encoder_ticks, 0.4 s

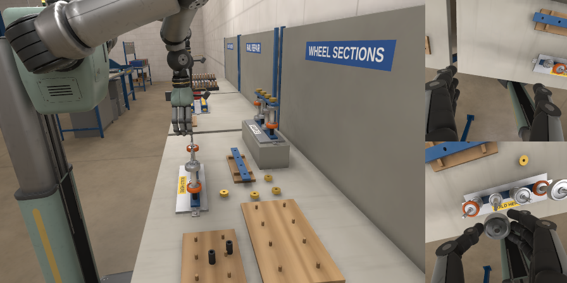R joints 109 13 -106 122 -71 9 -57, 382 -15 210, 1 0 -100, -27 -96 0, 44, tips 0 -30 145, 23 27 146, 0 31 147, -23 27 146. L joints 147 57 -140 125 -75 23 -121, 425 331 301, 0 0 -100, 0 -100 0, 126, tips 0 76 145, 23 -74 147, 0 -74 147, -23 -74 147. Torso joints 847. Base. Camera 332 -915 488, 15 93 -35, 98 -17 -5
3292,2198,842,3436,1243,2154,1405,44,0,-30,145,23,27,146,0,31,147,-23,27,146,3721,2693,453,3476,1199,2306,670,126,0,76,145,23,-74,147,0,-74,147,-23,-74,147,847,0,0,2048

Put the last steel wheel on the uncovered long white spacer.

3260,2194,808,3373,1254,2151,1342,29,0,-29,145,23,27,146,0,29,146,-23,28,146,3722,2694,453,3477,1199,2306,671,126,0,76,145,23,-74,147,0,-74,147,-23,-74,147,847,0,0,2048
